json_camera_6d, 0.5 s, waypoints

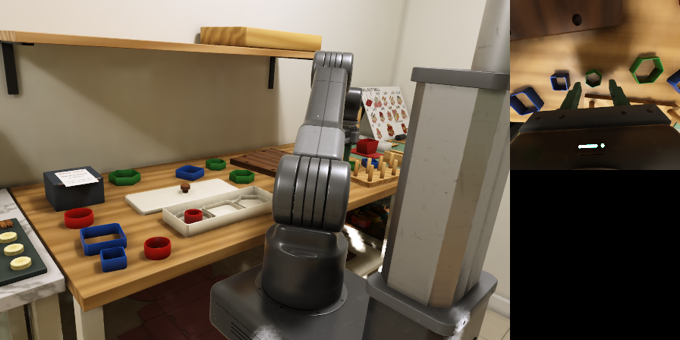R 313 -32 1353, -7 95 30, 64 -18 74, 52. Base. Camera 1270, 6 -95 -30
{"arm": {"position": [0.313, -0.032, 1.353], "rotation": [-0.761, -0.240, 0.602, 0.645, -0.185, 0.742], "gripper": 0.052}, "base": [0.000, 0.000, 0.000]}

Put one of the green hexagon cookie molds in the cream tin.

{"arm": {"position": [0.311, -0.029, 1.354], "rotation": [-0.744, -0.245, 0.622, 0.665, -0.180, 0.725], "gripper": 0.052}, "base": [0.000, 0.000, 0.000]}
